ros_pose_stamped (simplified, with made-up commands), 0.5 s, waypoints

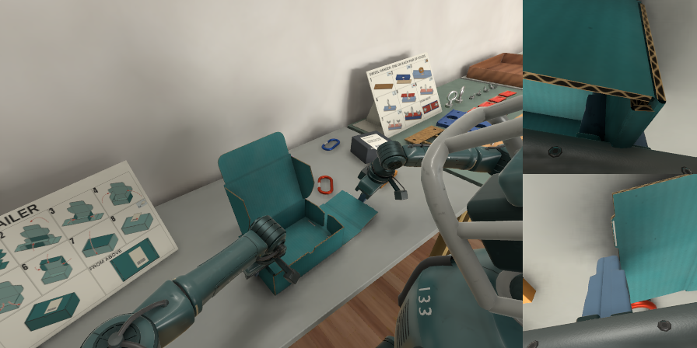R 445 -291 33, 31 -5 -95, -8 99 -7, 0. L 458 122 20, 32 0 -95, 3 100 1, 9. Base. Camera 81 313 633, 69 -43 -59, -59 -80 -10
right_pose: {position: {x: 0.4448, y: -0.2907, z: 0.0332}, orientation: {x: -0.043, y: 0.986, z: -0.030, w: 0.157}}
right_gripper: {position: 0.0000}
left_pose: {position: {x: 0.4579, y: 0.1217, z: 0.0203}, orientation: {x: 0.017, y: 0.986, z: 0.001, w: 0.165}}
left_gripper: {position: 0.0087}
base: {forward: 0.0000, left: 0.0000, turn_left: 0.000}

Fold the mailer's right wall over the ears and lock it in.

right_pose: {position: {x: 0.4426, y: -0.2718, z: 0.0727}, orientation: {x: 0.044, y: 0.967, z: 0.125, w: 0.220}}
right_gripper: {position: 0.0011}
left_pose: {position: {x: 0.4575, y: 0.1197, z: 0.0202}, orientation: {x: 0.019, y: 0.986, z: 0.001, w: 0.165}}
left_gripper: {position: 0.0000}
base: {forward: -0.0001, left: 0.0000, turn_left: 0.000}
